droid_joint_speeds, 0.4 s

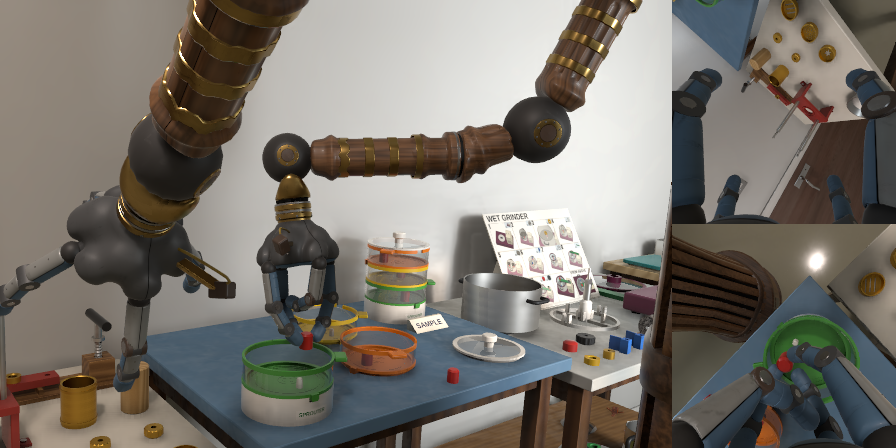R joints -25 17 -16 71 16 -95 58, 482 120 137, -23 6 -97, 92 -31 -24, 0, tips 0 34 122, 18 1 181, 0 27 179, -18 2 181. L joints 103 70 -139 105 -3 -6 56, 524 468 261, 72 -26 -64, -60 22 -77, 195, tips 0 110 179, 110 0 179, 0 -110 179, -110 0 179. Torso joints 696. Base. Camera -137 949 480, 56 -81 -16, -82 -57 5

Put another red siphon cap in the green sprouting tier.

[-0.04, 0.06, -0.01, -0.14, 0.02, 0.09, -0.01, 1.00, 0.000, 0.000, 0.000, 0.000, 0.000, 0.000, 0.000, 0.000, 0.000, 0.000, 0.000, 0.000, 0.00, 0.00, 0.00, 0.00, 0.00, 0.00, 0.00, 0.00, 0.000, 0.000, 0.000, 0.000, 0.000, 0.000, 0.000, 0.000, 0.000, 0.000, 0.000, 0.000, 0.000, 0.000, 0.000, 0.000]
